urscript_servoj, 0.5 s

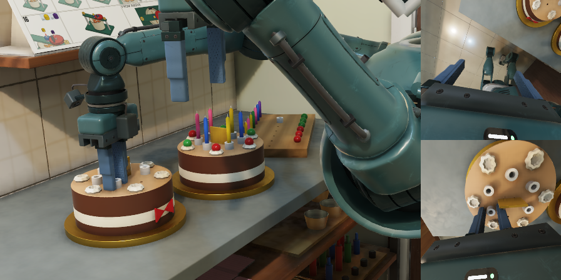R joints 109 -4 -108 54 117 -86 57, 531 48 95, 0 0 -100, -3 -100 0, 26. L joints 155 43 -112 110 141 -100 62, 307 173 287, 0 0 -100, 0 -100 0, 110. Torso joints 281. Base. Camera -16 891 427, 39 -88 -27, -92 -38 -6
servoj([1.9097, -0.0765, -1.8829, 0.9455, 2.0392, -1.5095, 0.9869]) # right
rq_move(195) # right
servoj([2.7018, 0.7473, -1.9474, 1.9145, 2.4588, -1.7384, 1.0833]) # left
rq_move(0) # left
set_torso([0.281])
set_base([0.000, 0.000, 0.0000])

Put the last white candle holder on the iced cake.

servoj([1.9548, -0.0449, -1.8498, 0.9654, 2.0497, -1.5591, 0.9862]) # right
servoj([2.7020, 0.7455, -1.9469, 1.9142, 2.4594, -1.7381, 1.0842]) # left
